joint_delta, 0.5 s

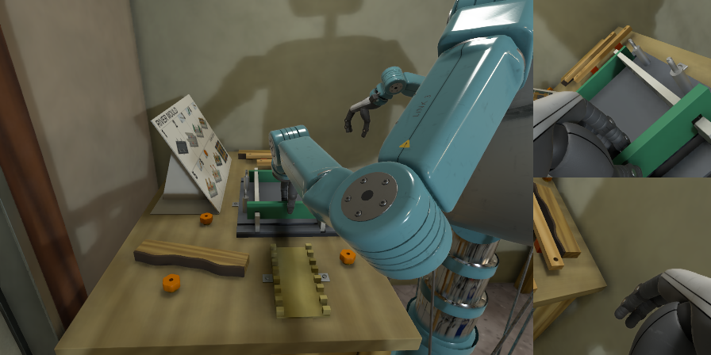R joints 32 52 -42 123 24 -86 65, 456 -275 143, 2 0 -100, 97 -26 1, 57, tips 15 11 124, 22 82 126, 4 83 126. L joints -2 53 -17 122 56 -55 -13, 356 244 70, -1 -3 -100, -70 71 -1, 6, tips 15 -35 124, 21 -57 125, 4 -57 125. Torso joints 383. Base. Camera -24 745 431, 62 -67 -41, -73 -68 2

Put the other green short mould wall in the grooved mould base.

R500500500500500500500501t500500500i500500500m500500500 L498494493487496510490494t500484494i500511496m500506497 B500500500
